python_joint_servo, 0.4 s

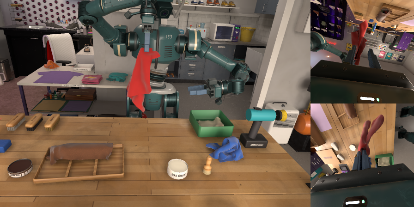R joints 122 22 -87 90 107 -100 -20, 451 -58 429, 24 0 -97, -97 -1 -24, 2. L joints 45 58 -49 96 146 -62 -81, 456 152 253, 0 -99 -16, 100 1 -1, 36. Torso joints 496. Base. Camera 1352 -60 604, -90 5 -43, 3 100 6
right.servo_j([2.125, 0.390, -1.510, 1.577, 1.864, -1.746, -0.355])
right.gripper.move(0.002)
left.servo_j([0.789, 1.019, -0.850, 1.675, 2.555, -1.083, -1.413])
left.gripper.move(0.036)
torso.move(0.496)
base.move(0.000, 0.000, 0.000)

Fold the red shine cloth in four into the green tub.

right.servo_j([2.131, 0.377, -1.510, 1.561, 1.864, -1.753, -0.349])
right.gripper.move(0.000)
left.servo_j([0.777, 1.007, -0.842, 1.670, 2.564, -1.082, -1.438])
